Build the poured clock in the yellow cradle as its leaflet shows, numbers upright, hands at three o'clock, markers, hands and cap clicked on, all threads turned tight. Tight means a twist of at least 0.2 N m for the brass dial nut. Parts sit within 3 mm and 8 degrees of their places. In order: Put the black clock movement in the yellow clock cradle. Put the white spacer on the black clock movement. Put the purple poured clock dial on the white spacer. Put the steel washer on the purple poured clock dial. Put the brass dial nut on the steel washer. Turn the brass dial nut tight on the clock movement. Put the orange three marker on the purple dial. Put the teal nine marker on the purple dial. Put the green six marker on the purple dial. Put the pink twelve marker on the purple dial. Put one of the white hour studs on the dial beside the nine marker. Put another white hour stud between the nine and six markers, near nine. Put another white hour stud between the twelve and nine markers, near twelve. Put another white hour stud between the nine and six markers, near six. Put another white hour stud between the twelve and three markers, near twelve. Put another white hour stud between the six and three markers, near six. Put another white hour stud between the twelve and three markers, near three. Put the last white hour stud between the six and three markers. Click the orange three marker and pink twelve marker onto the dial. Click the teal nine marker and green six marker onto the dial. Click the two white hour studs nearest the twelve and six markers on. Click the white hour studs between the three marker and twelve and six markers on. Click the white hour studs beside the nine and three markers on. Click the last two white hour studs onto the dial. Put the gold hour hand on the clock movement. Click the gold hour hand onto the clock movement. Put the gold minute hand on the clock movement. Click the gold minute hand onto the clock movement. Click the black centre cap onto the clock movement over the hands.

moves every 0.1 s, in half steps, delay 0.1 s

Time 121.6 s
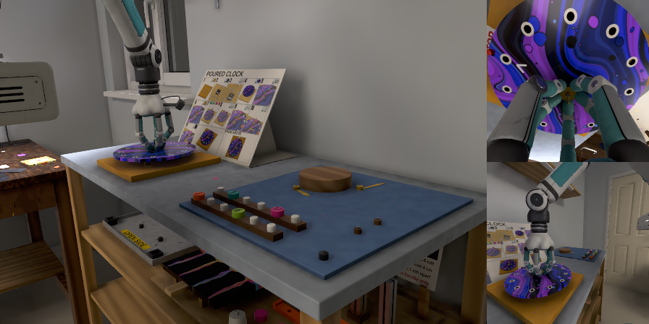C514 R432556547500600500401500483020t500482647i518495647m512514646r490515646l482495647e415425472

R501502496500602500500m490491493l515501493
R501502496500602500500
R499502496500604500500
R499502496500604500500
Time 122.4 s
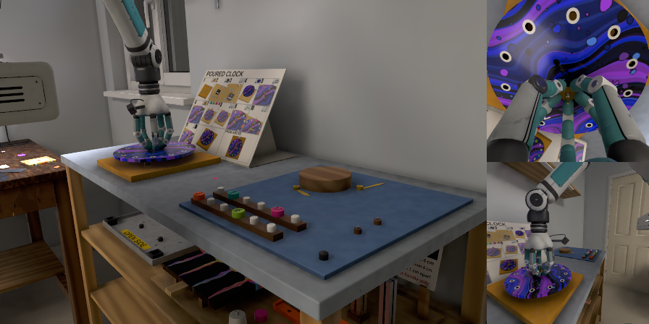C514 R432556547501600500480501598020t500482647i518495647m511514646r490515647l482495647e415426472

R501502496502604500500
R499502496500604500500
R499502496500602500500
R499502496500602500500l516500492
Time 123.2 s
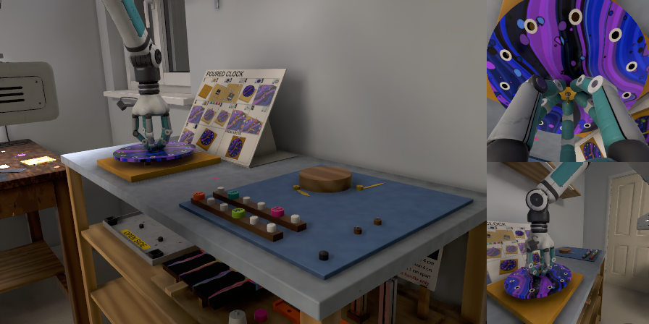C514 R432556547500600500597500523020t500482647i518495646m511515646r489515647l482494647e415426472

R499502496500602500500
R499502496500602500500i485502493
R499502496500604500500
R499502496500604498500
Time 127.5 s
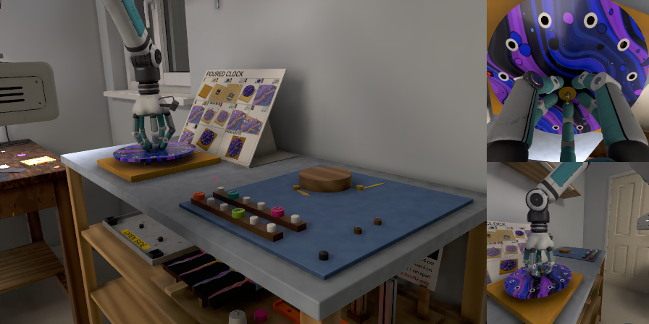C514 R432556547500600500400500501030t500477647i522493647m513518647r487519647l477493647e415425472

Rt500506500i495502500m497495500r503496500l505502500
Rt500500499i494502500m500499500r500499500l505502500
Rt500503498i497501498m498497498r502497498l502501498
Rt500508496i492502495m494492495r505492495l508502495
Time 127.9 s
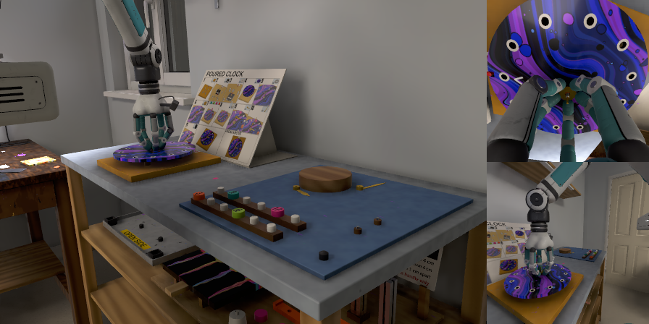C514 R432556547500600500400500501023t500480648i517495648m512516648r489516648l481494648e415425472

Rt500512495i487504492m491487492r509488492l513504492
Rt500513494i485505491m490486490r510486491l515505491
Rm490486491l514505492
Rr508487492l512505493
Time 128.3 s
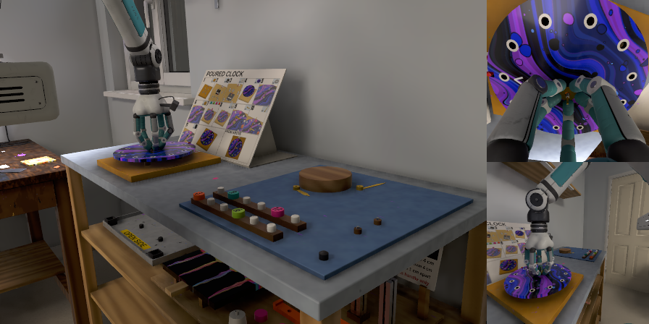C514 R432556547500600500400500501020t500482647i516495646m511515647r490515646l483494645e415425472

R501504496500500502500t500505497i491503495m494492495r505492495l508504496
Rt500505497i490504494m493491494r506491494l510504495
R501508496t500506496i488504493m492490493r507490493l511505494
R501516496
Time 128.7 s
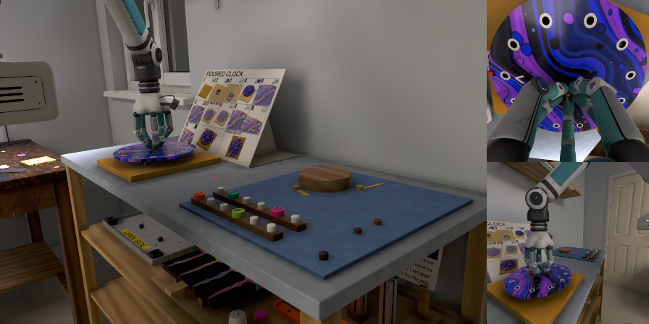C514 R432555547500600500400500501013t500487644i513496645m509512645r492513645l485494645e416425472

R499524496
R499534496
R501544496
R501552496
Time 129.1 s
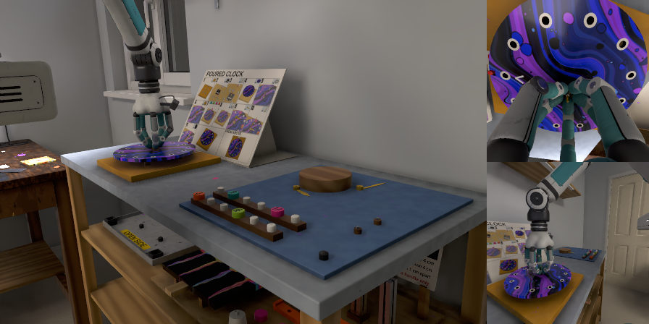C514 R432555547500600500400500502013t500487644i514495645m509512645r492513645l486494644e416426472

R501558496498516500500
R501558496498556500500
R501558496498590502500
R501558494498602502500
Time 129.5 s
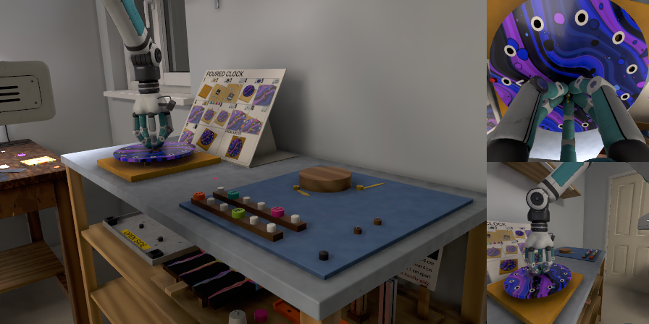C514 R432555547500600501402500521013t500487644i514495644m510512644r492513644l486495644e416427473

R501558494498604502500
R499558494498604502500
R499558494498604500500
R499558496498604500500
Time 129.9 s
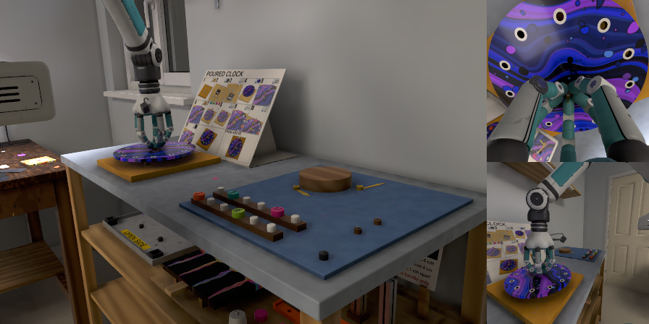C514 R432555547500600501445499584013t500487644i514495644m510512644r492513644l486495644e416427473

R499558494498604502500
R501558494500604502500
R499556494498604500500
R499556494498604500500
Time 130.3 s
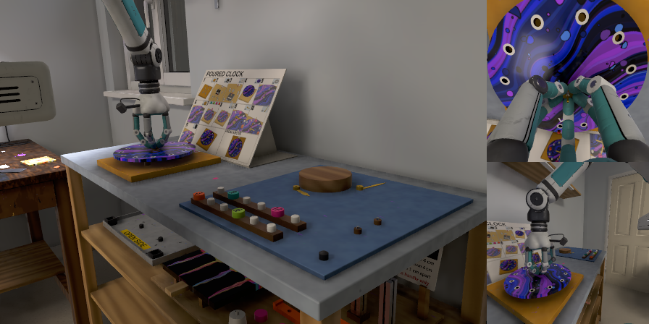C514 R432556547500600501521499598013t500486644i514495644m510512644r492512644l486494644e416427473

R499556494500588502500
R499556494500548502500
hold
hold
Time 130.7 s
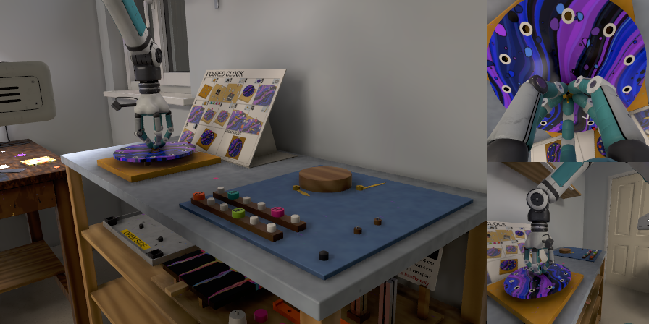C514 R432556547500600501572500569013t500486644i514495644m510512644r492512644l485494644e416427473

R499556496498540500500
R499556496498580500500
R499556496498594500500
R499556496498596502500
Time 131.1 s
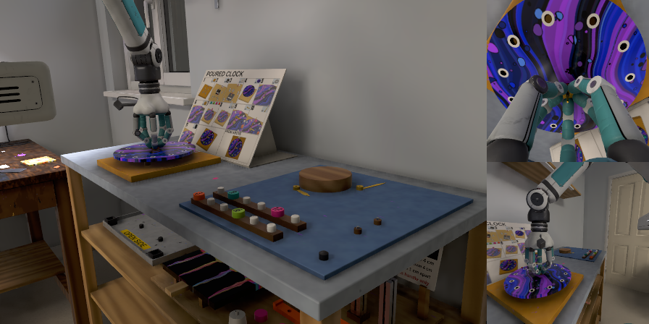C514 R432556547500600501589500545013t500486644i514495644m510512644r492512644l485494644e416427473

R499556496498596502500
R499556496498590500500
R499556496498556500500
hold
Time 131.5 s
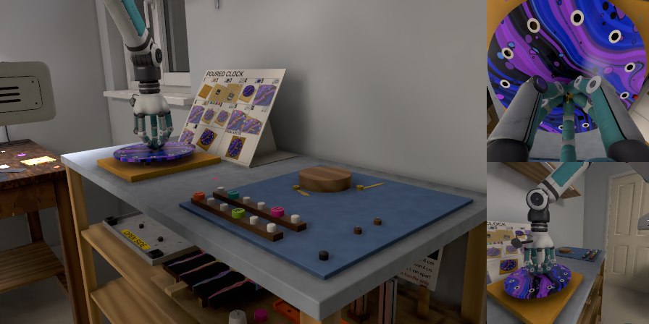C514 R432556547500600501597500476014t500487644i514494644m510511644r492514644l485496644e416427473

hold
hold
R499538494
R499522494498498500500t500506498i489506494m491491494r505488494l512502495
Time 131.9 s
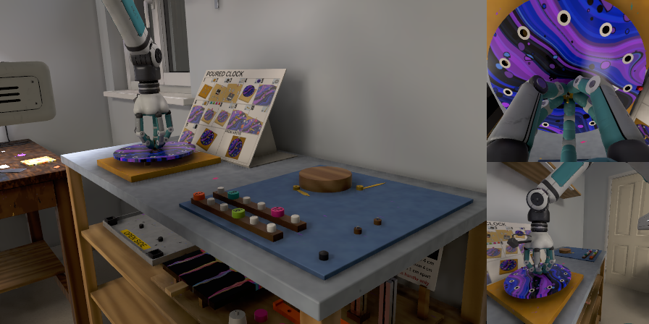C514 R432556547500600501595500469014t500487643i513493645m511511644r493515644l485497644e416427473

R499512494498494500500t500502499i493505496m494495496r502492496l507500497
R501504494498492500500t500494502i503501500m499503500r497499500l499497501
R501500494500490500500t500489503i509499502m503508502r493504502l493496503
R499496494500488500500t500488503i511499502m505509502r493506502l491496502
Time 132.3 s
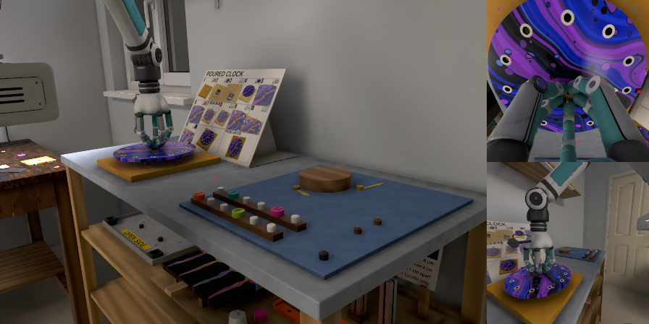C514 R432555547500600500597500474014t500486644i514494645m509512644r491514644l485496644e415425472

R499494496500478500500t500490503l490496503
R498494498500464500500t500497501i504499501m502503501l496498501
R501496496500442500500
R501498496502420500500t500501499l501500500
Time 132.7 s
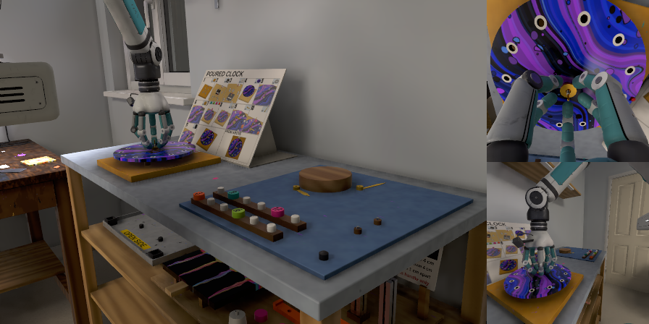C514 R432555547500600500600500497034t500474647i523493647m514520647r485520647l476492647e415425472

R500500498502408500500
R498500498500404500500
R498500498500404500500
R500498498500404500500
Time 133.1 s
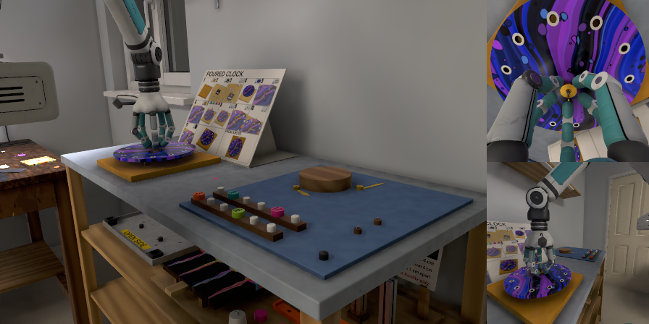C514 R432555547500600500578500563033t500475646i524492647m514520647r485520647l477492647e415424471

R501498496500402500500
R501500496500402500500
R500500498500404500500
R498498498500404500500
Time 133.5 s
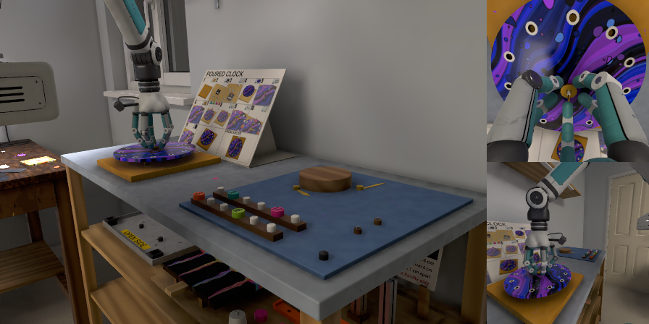C514 R432555547500600500523500597033t500475646i524492647m514520647r485520647l477492647e416424471

R498498498500402500500
R498498498502402500500
R501498496502404500500
R501498496500404500500
